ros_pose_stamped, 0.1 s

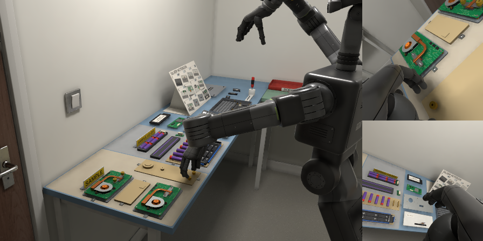R 371 7 551, 0 0 -100, 100 0 0, 96, tips 15 -12 123, 21 106 124, 4 106 125, -13 107 122, -28 104 102. L 401 300 44, 0 -1 -100, 19 -98 1, 53, tips 15 -13 124, 24 -81 125, 6 -81 125, -10 -40 66, -21 -40 59. Base. Camera -377 1147 725, 65 -66 -37, -70 -71 3
right_pose: {position: {x: 0.3706, y: 0.0074, z: 0.5511}, orientation: {x: -0.706, y: -0.708, z: 0.001, w: 0.000}}
right_gripper: {position: 0.0960}
right_thumb: {thumb_x: 0.0149, thumb_y: -0.0120, thumb_z: 0.1231}
right_index: {index_x: 0.0211, index_y: 0.1056, index_z: 0.1242}
right_middle: {middle_x: 0.0039, middle_y: 0.1063, middle_z: 0.1253}
right_ring: {ring_x: -0.0126, ring_y: 0.1067, ring_z: 0.1216}
right_little: {little_x: -0.0282, little_y: 0.1044, little_z: 0.1022}
left_pose: {position: {x: 0.4015, y: 0.2998, z: 0.0443}, orientation: {x: 0.995, y: 0.096, z: 0.001, w: 0.003}}
left_gripper: {position: 0.0527}
left_thumb: {thumb_x: 0.0150, thumb_y: -0.0131, thumb_z: 0.1239}
left_index: {index_x: 0.0235, index_y: -0.0807, index_z: 0.1250}
left_middle: {middle_x: 0.0062, middle_y: -0.0809, middle_z: 0.1250}
left_ring: {ring_x: -0.0096, ring_y: -0.0403, ring_z: 0.0656}
left_little: {little_x: -0.0210, little_y: -0.0395, little_z: 0.0590}
base: {forward: 0.0000, left: 0.0000, turn_left: 0.000}

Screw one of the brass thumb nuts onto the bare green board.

right_pose: {position: {x: 0.3707, y: 0.0071, z: 0.5510}, orientation: {x: -0.706, y: -0.708, z: 0.001, w: 0.000}}
left_pose: {position: {x: 0.4021, y: 0.2997, z: 0.0420}, orientation: {x: 0.995, y: 0.096, z: 0.002, w: 0.003}}
left_gripper: {position: 0.0495}
left_thumb: {thumb_x: 0.0150, thumb_y: -0.0161, thumb_z: 0.1239}
left_index: {index_x: 0.0235, index_y: -0.0777, index_z: 0.1250}
left_middle: {middle_x: 0.0062, middle_y: -0.0789, middle_z: 0.1250}
left_ring: {ring_x: -0.0097, ring_y: -0.0403, ring_z: 0.0654}
left_little: {little_x: -0.0215, little_y: -0.0396, little_z: 0.0582}
